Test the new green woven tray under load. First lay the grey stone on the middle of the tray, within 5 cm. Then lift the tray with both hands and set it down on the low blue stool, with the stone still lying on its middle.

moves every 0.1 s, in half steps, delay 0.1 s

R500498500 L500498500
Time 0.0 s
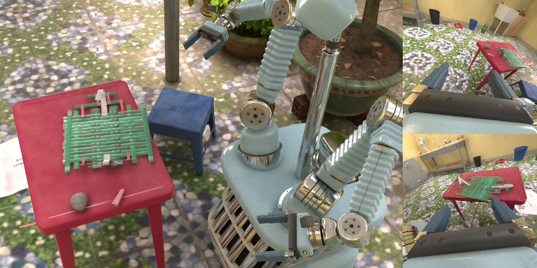C545 R504782645434530431430509571094e582729625 L546779443408536514510487599094e631728502

R489500489
R473502470502498499500
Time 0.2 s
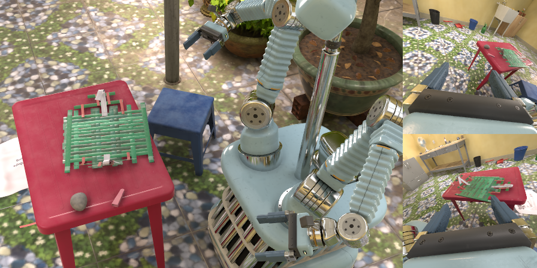C545 R504782644434530431430509571094e582729625 L546779443408536514510487599094e631728502

R452504448506496498500
R436508431507496497500
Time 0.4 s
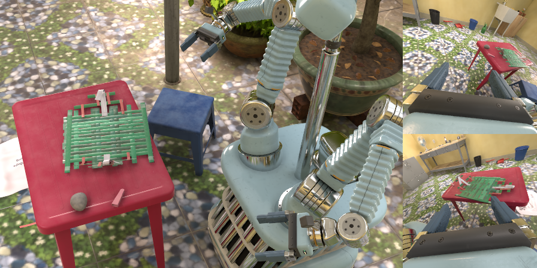C545 R499783639436532430429508570094e582729624 L546779443408536514510487599094e631728502

R427508417509494496500
R427508413509494496500
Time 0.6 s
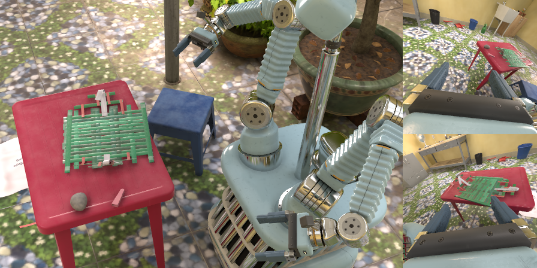C545 R492784631437535430428507569094e582728624 L546779443408536514510487599094e631728502

R428508410511494496500
R429506412511494496500
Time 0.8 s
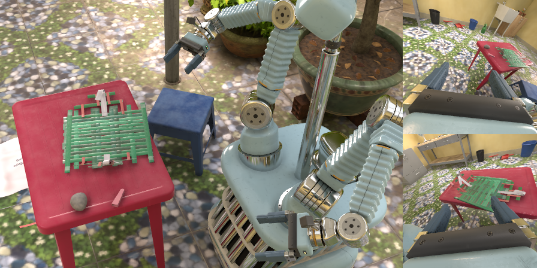C545 R484785621440538430426506567094e581728624 L546779443408536514510487599094e631728502

R430504409511494496500
R431504407511494496497
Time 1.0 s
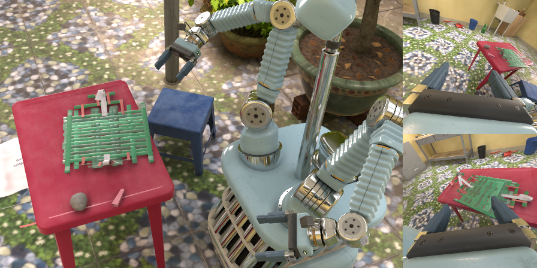C545 R477786612442542430424504565094e578728624 L546779443408536514510487599094e631728502

R434504408511494496500
R434504408511494496495
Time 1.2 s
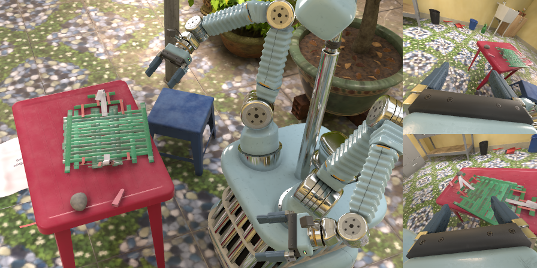C545 R470786602445546431423503564091e574727625 L546779443408536514510487599094e631728502

R436504407511492496500
R437504405513492495500
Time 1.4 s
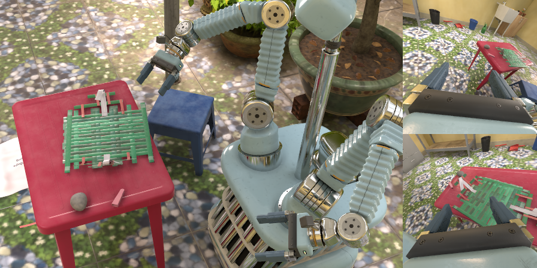C545 R464787593448550431421502561088e568726625 L546779443408536514510487599094e631728502

R437504406513492495500
R439504404513492495495
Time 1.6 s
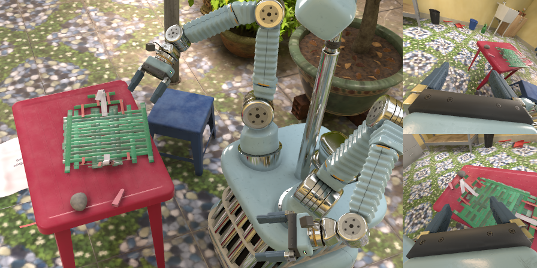C545 R457788583451555432419501559088e560726625 L546779443408536514510487599094e631728502

R440504403513492495500
R440504403513492495500
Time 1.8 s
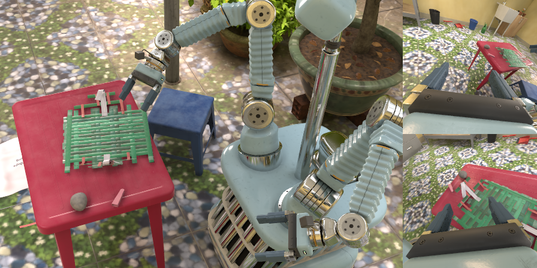C545 R451789573454559433417500556083e552726625 L546779443408536514510487599094e631728502

R441506405513492495500
R442508402515490494497
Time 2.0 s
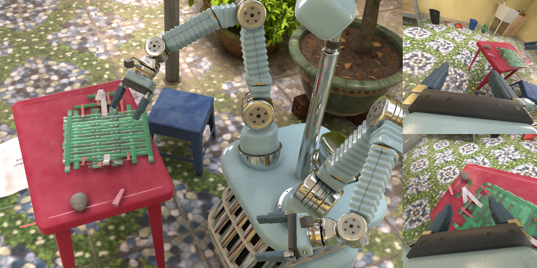C545 R445790563458563435416499554083e543728624 L546779443408536514510487599094e631728502

R444510402515490494500
R444512402515490494500
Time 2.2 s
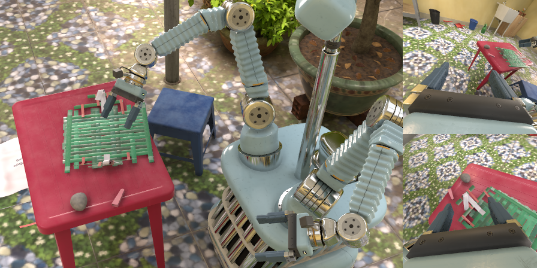C545 R440791553462568437414498550080e532730622 L546779443408536514510487599094e631728502

R445516403515490494500
R447520403517490493500
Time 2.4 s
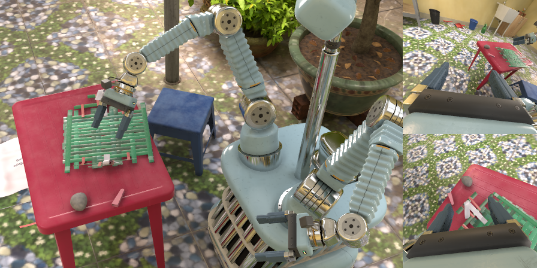C545 R434793542466572439412498547080e522733617 L546779443408536514510487599094e631728502

R450526406519490493500
R451532403519488493500
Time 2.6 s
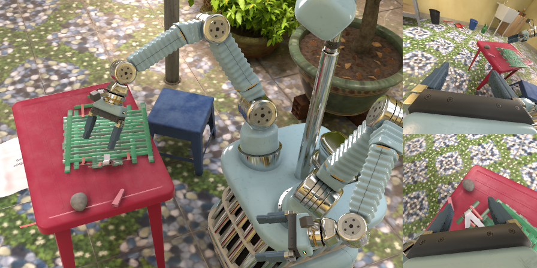C545 R429796533470577443410497543080e513737609 L546779443408536514510487599094e632728502

R453542409519488493500
R457554414520488492500
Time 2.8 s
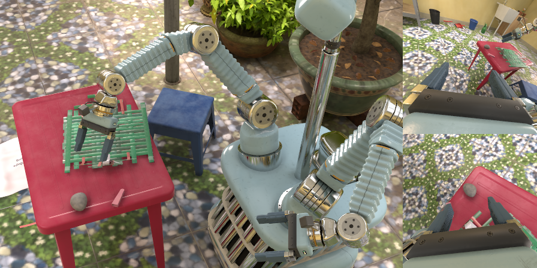C545 R424800523475581447408497539080e504743599 L546779442408536514510487599094e632728502

R465560428519490493500
R475562447515492494500
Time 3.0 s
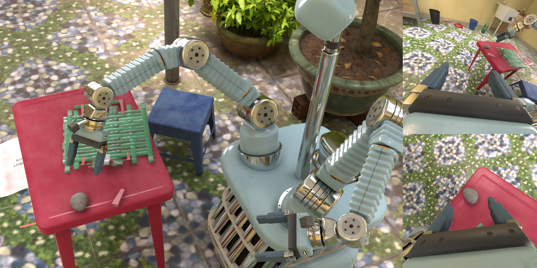C545 R421807515480586452406498535080e498750589 L546779442408536514510487599094e632728502

R486552469509494496500
R493538483506494498500
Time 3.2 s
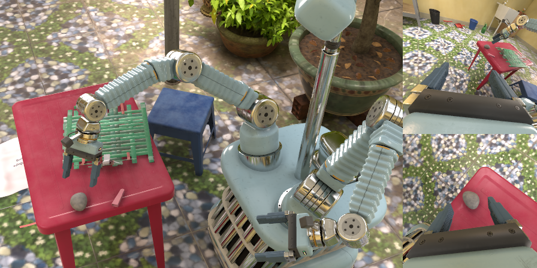C545 R419813511483588455405498532080e494755584 L546779442408536514510487599094e632728502

R497520493
R499506498502500499500
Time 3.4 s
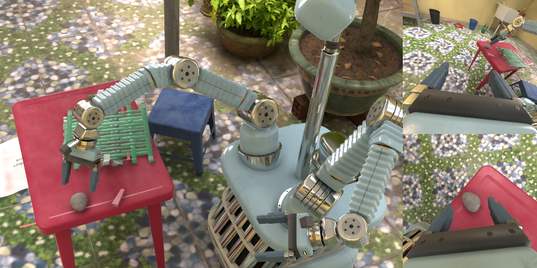C545 R419815510484588456405498531080e493757582 L546779442408536514510487599094e632728502

hold
hold
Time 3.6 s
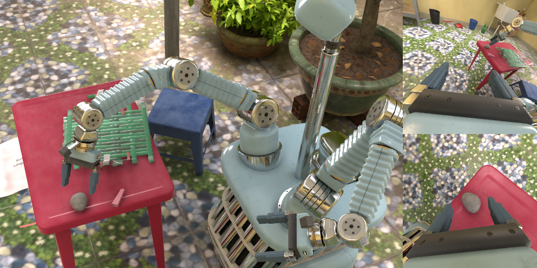C545 R419816510484589457405498531080e493757582 L546779442408536514510487599094e632728502

R501498502
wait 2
R501494504
hold
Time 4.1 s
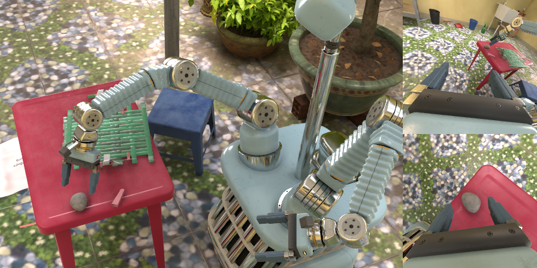C545 R419816510484589457405498531080e493757582 L546779442408536514510487599094e632728502

hold
hold
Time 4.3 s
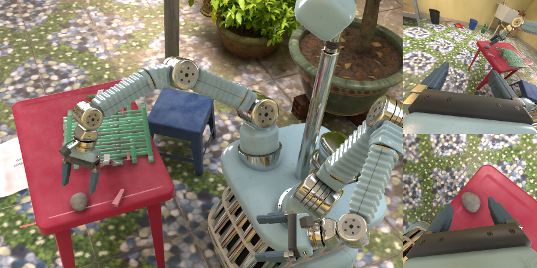C545 R419815510484589457405498531080e493757582 L546779442408536514510487599094e632728502

R499512496
R499528492
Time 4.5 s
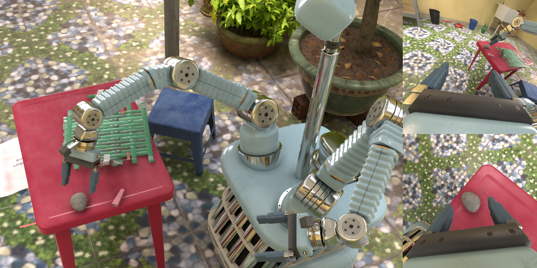C545 R419815510484589457405498531080e493757582 L546779442408536514510487599094e632728502

R497544488
R496548489
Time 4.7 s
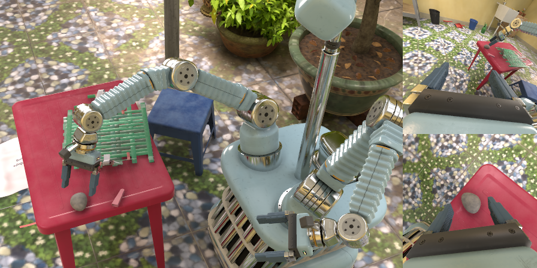C545 R418820509484589457405498531080e492759581 L546779442408536514510487599094e632728502

R494542491
R497532493
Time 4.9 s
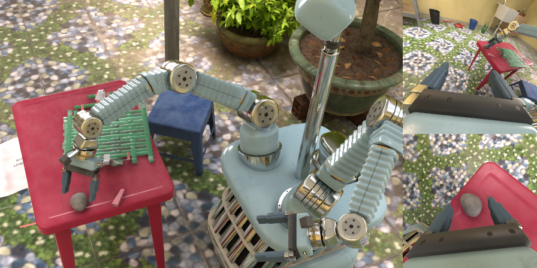C545 R418825508484589457405498531080e491761580 L546779442408536514510487599094e632728502

R500522494
R500516496
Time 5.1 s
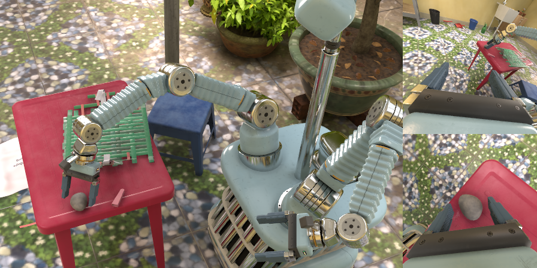C545 R417828507484589457405498531080e490762579 L546779442408536514510487599094e632728502

R500506500
hold
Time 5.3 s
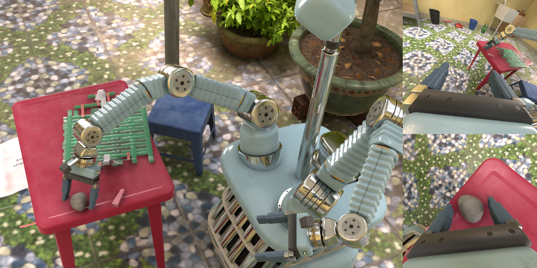C545 R417830507484589457405498531080e490763579 L546779442408536514510487599094e632728502

hold
R500496500500500500460
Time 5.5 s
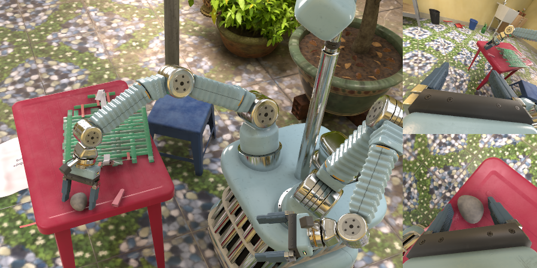C545 R417830507484589457405498531080e490763579 L546779442408536514510487599094e632728502

R500496500500500500460
R502498499500500500460
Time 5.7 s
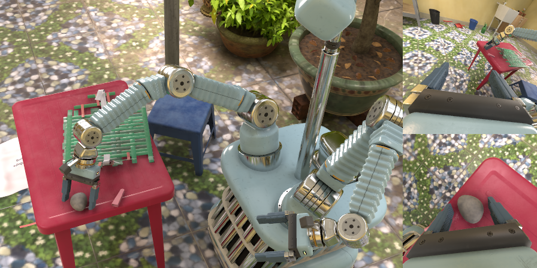C545 R417830507484589457405498531070e490763579 L546779442408536514510487599094e632728502

R503496501499500503460
R503496501498500501490
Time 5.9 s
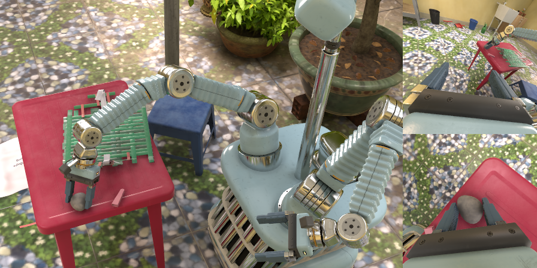C545 R417830507484589457405498531055e490762579 L546779442408536514510487599094e632728502

R501496502500500500490
R500496500500500500490
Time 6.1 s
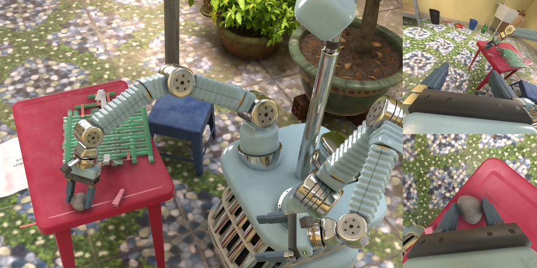C545 R417830507484588456405498531055e490762579 L546779442408536514510487599094e632728502

hold
hold
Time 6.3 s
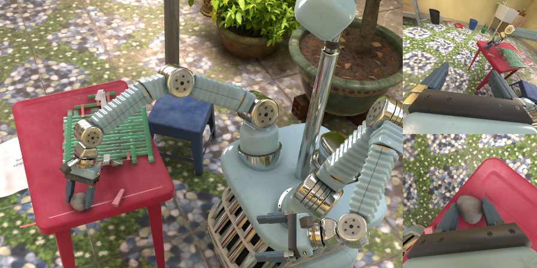C545 R417830507484588456405498531055e490762579 L546779442408536514510487599094e632728502

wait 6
R501482502 L482500514502500499500
R501466502 L457502528505500496500
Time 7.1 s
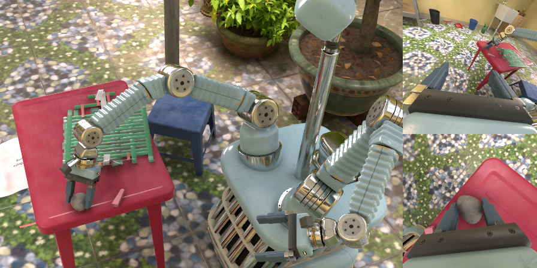C545 R417830507484588456405498531055e490762579 L545779443408536514510487599094e632728502

R501440508 L433504542509502494500
R502422516500502500500 L417506552512502493500
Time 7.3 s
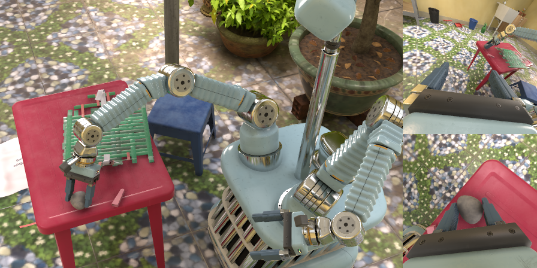C545 R417826507484588456405498531055e491761579 L540779446409538515510484598094e631728501

R504412531500508500500 L411508559513502490500
R505416545500514500500 L412508560513500490500
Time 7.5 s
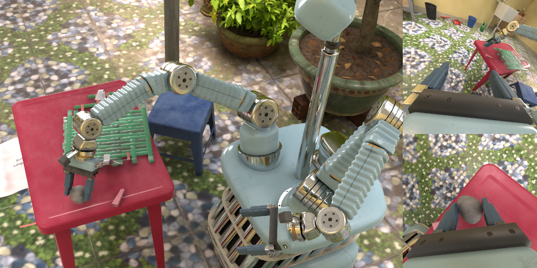C545 R417818509483588457405498532055e493757581 L530780451410539518511479597094e629727499

R506424560500520500500 L411508563515500490500
R509434572500522500500e532454548 L412512565515500490493
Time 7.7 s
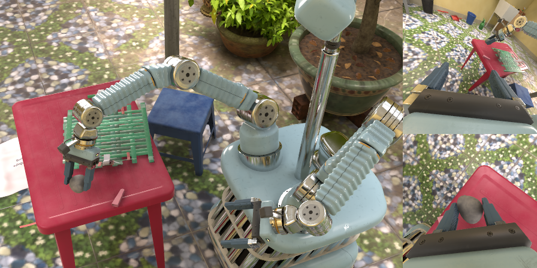C545 R418810514481588457407498538055e497752584 L521782457411542520510474596094e626727496

R509450582500522500500 L413512564515502490500
R509462589500524500500 L414512566515502490491
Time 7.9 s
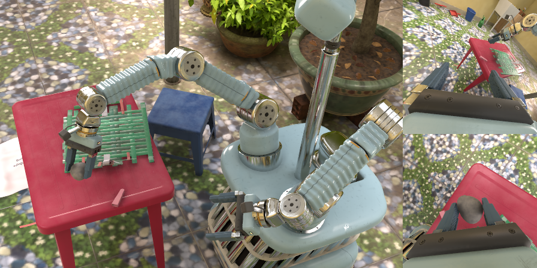C545 R419804521477588459411498545055e500747590 L512783464413544523509468594087e622726491

R509474593500524500500 L414514566517502489500
R509484595500524500500 L415516568519500488491
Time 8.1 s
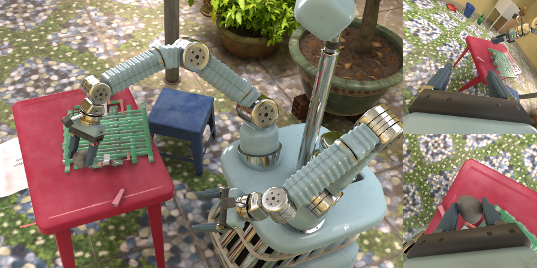C545 R419801531473588461415498553055e505743596 L503785470415546527508462592078e617726486

R509494595502524499500 L417514567519500488500
R510502597502524499500 L418516569519502488491
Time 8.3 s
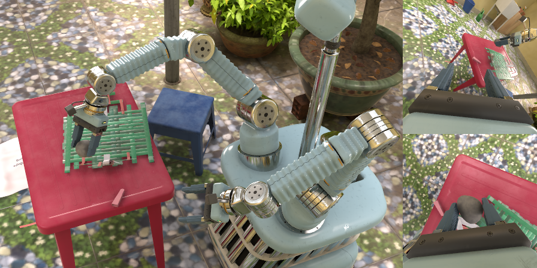C545 R420800540470588463420498560055e509739601 L494787477418548530507456589069e610726481

R512512596499524498500 L418518571519502488500
R511518594500524500500 L418518571519502488492
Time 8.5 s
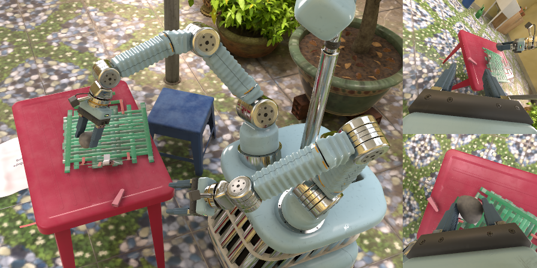C545 R421801550467588467425497566055e513737605 L485789484420550534506450586060e602727475

R510526591500524500500 L421518572519502488500
R510532586500524500500 L423520571519502488500
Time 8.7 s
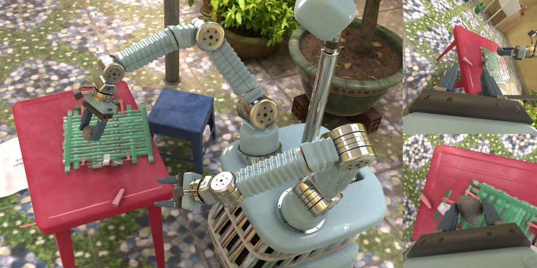C545 R422803560464588469431498573055e516735609 L477792491423551538504444583052e593729471

R510540584500524500500 L423524573521502487500
R509546578502522499500 L425526572521502487500
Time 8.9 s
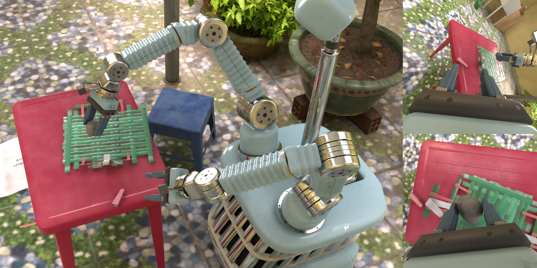C545 R422807569462588472438498578055e518734612 L469794498425552542502438578052e583732468

R508554570502520499500 L426528574521500487500
R508560559500518500500 L429530577520500486500
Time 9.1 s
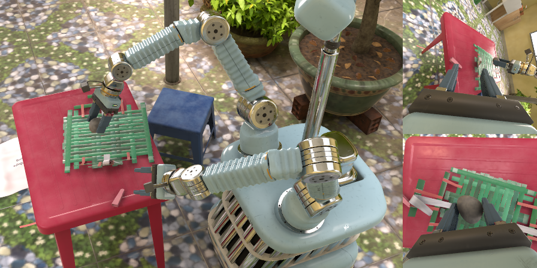C545 R423813577460588476444498583055e519734614 L461797506428552547499432574052e573735467

R506554543500514500500 L434534578520502486500
R506546526 L439536575521502487500
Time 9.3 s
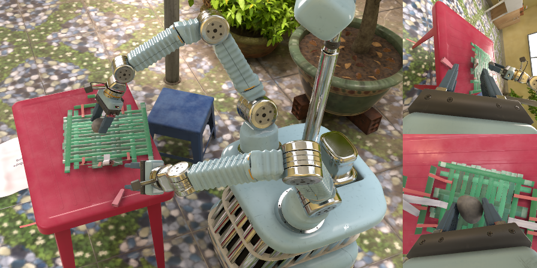C545 R424820583459588478450498586055e518735615 L454801514431552551495427569052e563738469

R504534511500502500500 L449534567519502488500
R502526506 L461530558515500490500
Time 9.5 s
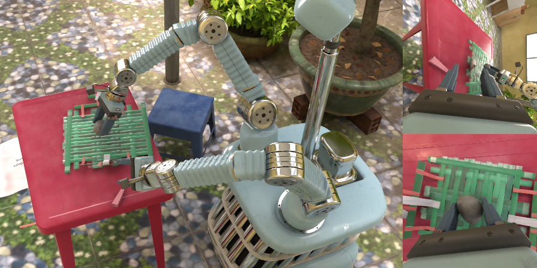C545 R424825585459589479451498587055e517736615 L447805522434551555493423563052e555742471

R501514502 L475522540510500494500
R503508501 L486516525506500498500
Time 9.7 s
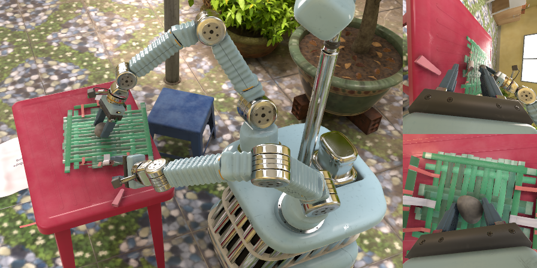C545 R424827585458588479451498587055e516736615 L444808527436551558490420559052e550745472

R502500499 L495506510
L500500504502500499500
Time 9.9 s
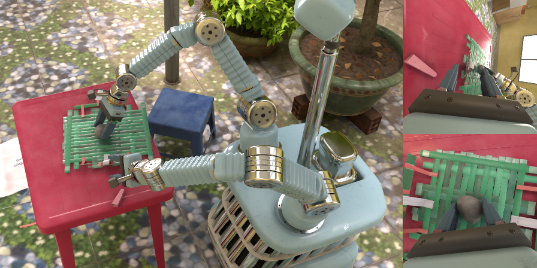C545 R424829585458588479451498587055e516736615 L442810530437550559489419558052e549746473

hold
L502496499500500500500
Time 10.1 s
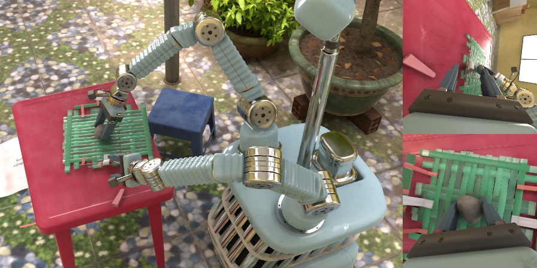C545 R424829585458588479451498587055e516736615 L442810530437550559489419558052e549746473

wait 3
L503494497
R503494497
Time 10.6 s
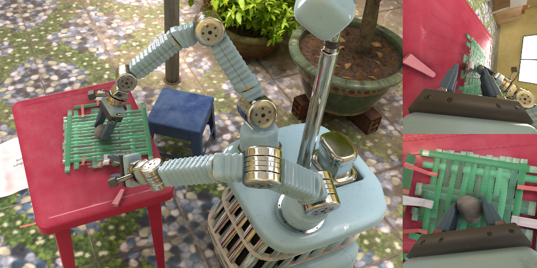C545 R424828585458588479451498587055e516736615 L442810530437550559489419558052e549746473

L504494499
R502496499
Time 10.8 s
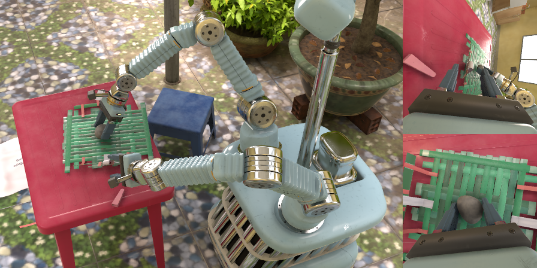C545 R424828585458588479451498587055e516736614 L442809529437550559489419558052e549746473

hold
R500496500500500500525 L500500504
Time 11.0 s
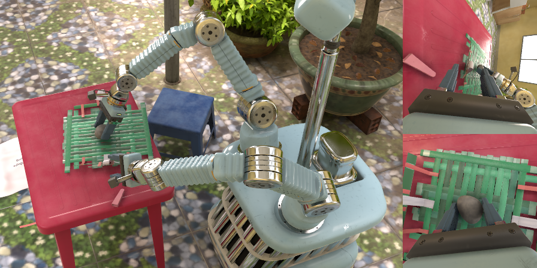C545 R424829585458588479451498587055e516736614 L443809529437550559489419558052e549746473

L492510514
R502496499 L486520525
